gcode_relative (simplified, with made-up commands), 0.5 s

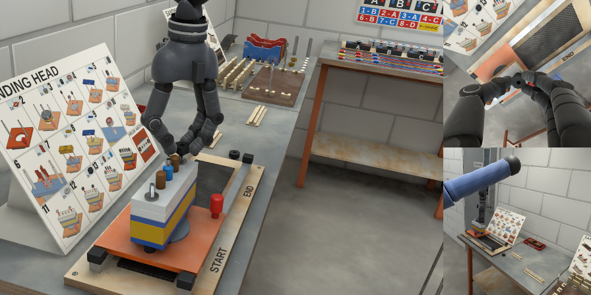R 657 -21 195, 0 0 -100, -73 -68 0, 16, tips 0 -20 176, 15 18 177, -15 19 177. Base. Camera 494 626 521, 12 -89 -44, -98 -19 10

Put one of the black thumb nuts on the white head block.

G91 G1 X0.5 Y0.5 Z-10.0 A0.0 B0.1 C-1.5 S0.7
M100 (thumb) 0.0 1.6 -0.8
M100 (middle) 0.0 -1.7 -1.0
